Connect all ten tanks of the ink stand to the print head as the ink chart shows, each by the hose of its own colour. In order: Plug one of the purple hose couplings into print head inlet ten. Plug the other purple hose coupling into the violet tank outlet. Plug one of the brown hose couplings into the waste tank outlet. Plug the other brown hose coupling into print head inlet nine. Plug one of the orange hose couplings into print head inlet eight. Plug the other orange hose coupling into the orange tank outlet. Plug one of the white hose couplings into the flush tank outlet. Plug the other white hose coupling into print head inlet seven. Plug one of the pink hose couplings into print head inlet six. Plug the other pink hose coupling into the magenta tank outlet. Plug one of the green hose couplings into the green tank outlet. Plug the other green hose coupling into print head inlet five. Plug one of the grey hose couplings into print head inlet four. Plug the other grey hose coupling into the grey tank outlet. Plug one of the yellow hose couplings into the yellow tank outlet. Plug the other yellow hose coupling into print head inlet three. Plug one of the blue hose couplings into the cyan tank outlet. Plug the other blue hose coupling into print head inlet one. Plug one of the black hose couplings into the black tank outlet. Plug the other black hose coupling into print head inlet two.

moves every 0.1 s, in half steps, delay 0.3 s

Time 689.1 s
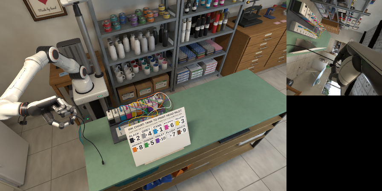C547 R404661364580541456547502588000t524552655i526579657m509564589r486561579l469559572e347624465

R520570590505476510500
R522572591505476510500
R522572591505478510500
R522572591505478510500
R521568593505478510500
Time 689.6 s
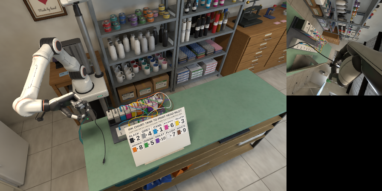C547 R410680390583548472531504595000t524552655i526579657m509564589r486561579l469559572e350618476

R521566593505478510500
R521566595505478510500
R522564594504480509500
R520562585503484507500
R518560574503486507500
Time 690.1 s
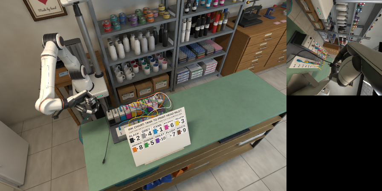C547 R416700415583555488512503599000t524552655i526579657m509564589r486561579l469559572e353615483

R513562555504488505500
R507560535502492504500
R501554517502494504500
R499540506
R498522499
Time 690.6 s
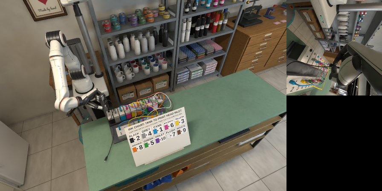C547 R421718437580560500499501600000t524552655i526579657m509564589r486561579l469559572e356614486

hold
R499498502
hold
hold
R497498501500498500500
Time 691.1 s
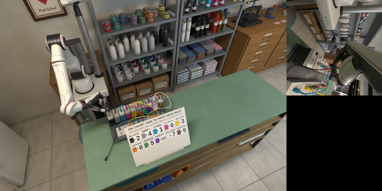C547 R421727439579561503496500600000t524552655i526579657m509564589r486561579l469559572e358616481

hold
hold
hold
R499514502499500497500
R499530502501500494500
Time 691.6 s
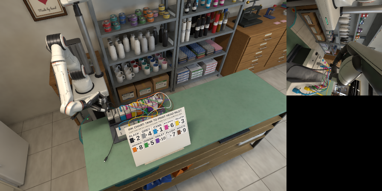C547 R421727439579561504495500600000t524552655i526579657m509564589r486561579l469559572e358616481

R499542502504502490500
R499546502503502488500
R499548502502500489500
R499546502501500491500
R497536501
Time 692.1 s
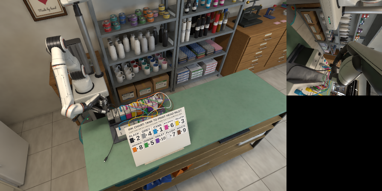C547 R421732439581558504496499600000t524552655i526579657m509564589r486561579l469559572e358619476

R496526502499500497500
R499516502
R499510502
R499508502
R497506501
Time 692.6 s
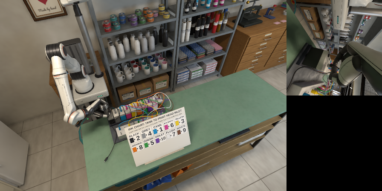C547 R422743439586551505495498600000t524552655i526579657m509564589r486561579l469559572e359624465

R494504501
R492504502
R488504500
R485504498
R482504498
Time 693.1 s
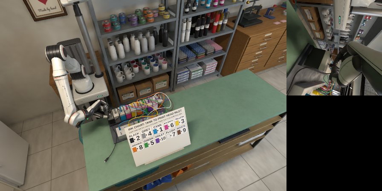C547 R422745439586551505495498600000t524552654i526579657m509564589r486561579l469559572e359625464

R481502500
R487504502
R494506501
hold
hold
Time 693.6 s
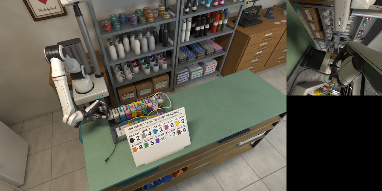C547 R419745439586551505496498600000t524552655i526579657m509564589r486561579l469559572e358625464

hold
R494506501
R497508501
R497510501
R497512501
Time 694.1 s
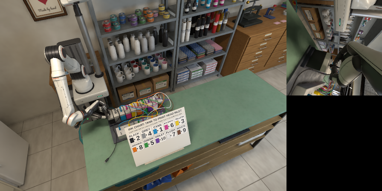C547 R418746439586551505496498600000t524552655i526579657m509564589r486561579l469559572e358625463

R497512501
R497514501499500502500
R500514500t505523487i505477485
R497512501
R497512501
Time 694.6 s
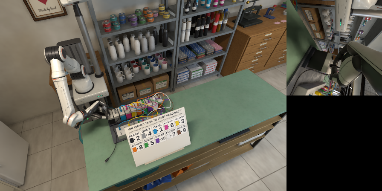C547 R419747439586552505496498600000t523553654i526579657m509564589r486561579l469559572e358626462

hold
hold
R497504501t503512494i503487493
R497498501t501500500i500499500
R496494500t500499500i500501500
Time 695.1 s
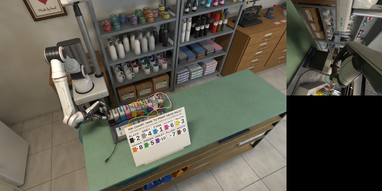C547 R419748439585552505496498600000t522553654i526580657m509564589r486561579l469559572e359626462

R493490500t500498500i499502500
R488482500t499498500i499502500
R483470501t499497500i499503500
R480458502t501492500i499509499m500498507r500499502l500499502
R483446501t502488501i499512499m500497510r500497509l501497507
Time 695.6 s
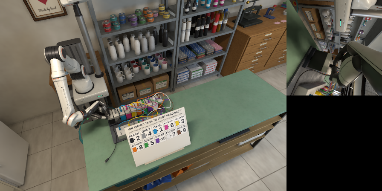C547 R418747439585552505496498600000t522551654i526581658m509564589r486561579l469559572e358626463

R487428502t502491500m500499512r500498506l501498505
R490408501m500500509r500498509l501498508
R490396501m500501506r500499507l501499506
R492394502m500500504l501499506
R496414502
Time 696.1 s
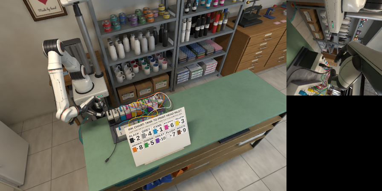C547 R413732438585552504496499600017t524540655i524594657m509561600r486559586l469557578e355620472

R500434500r500500502
R500466500
hold
R502500501
hold
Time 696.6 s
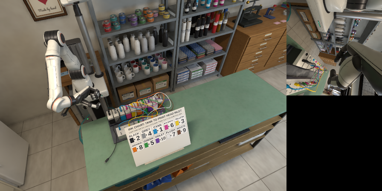C547 R412709438585553504496499600018t524539654i524594657m509562605r486558593l470556585e353614488

hold
hold
R488500481
R476500459499498502500
R468502438493490507500
